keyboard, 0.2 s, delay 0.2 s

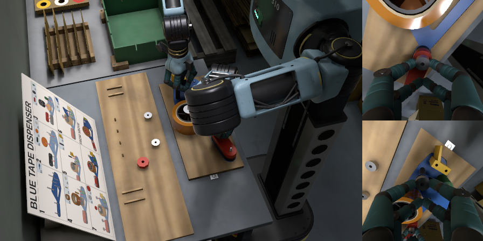R -7 973 892, 6 100 -5, 69 -1 73, 18, tips 18 -17 130, 19 17 131, -19 5 127, -19 -7 127. L 116 998 725, 6 100 -6, 69 0 73, 18, tips 18 17 130, 19 -17 131, -19 -5 126, -19 6 127. Base. Camera 1063, -1 79 61, 100 1 0

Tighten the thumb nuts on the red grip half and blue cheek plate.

R> a7 e24 x15 thumb 0 -1 0 L> a8 e24 x15
